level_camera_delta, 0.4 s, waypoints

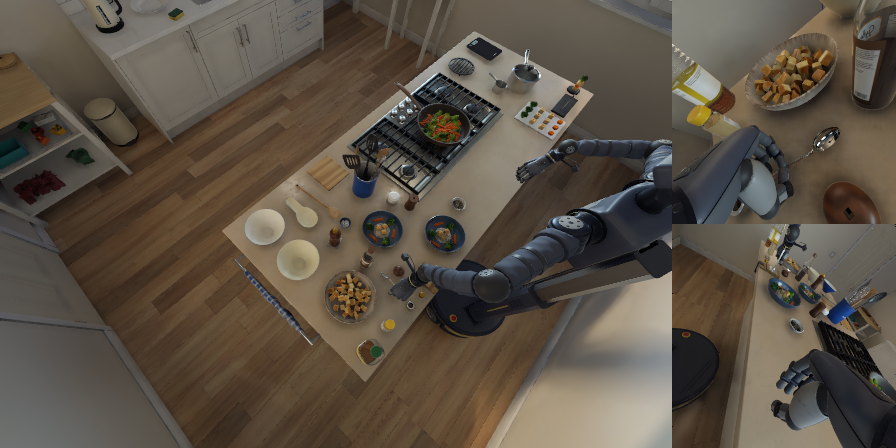R 1015 1181 819, 0 100 0, -94 0 -33, 16, tips 15 32 124, 21 63 126, 4 63 126, -13 63 121, -28 65 109. L 319 1282 274, 6 98 16, 78 -15 61, 0, tips 17 -39 105, 19 -51 107, 6 -45 62, -10 -43 56, -22 -42 51. Base. Camera 2210, 3 91 42, 100 -3 0

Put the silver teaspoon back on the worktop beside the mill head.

R501500500500500500499t500500500i499500500m500500500l500500500 L501515500499500501501t501486491i504516487m500500500r500500500l501501501 B500500500
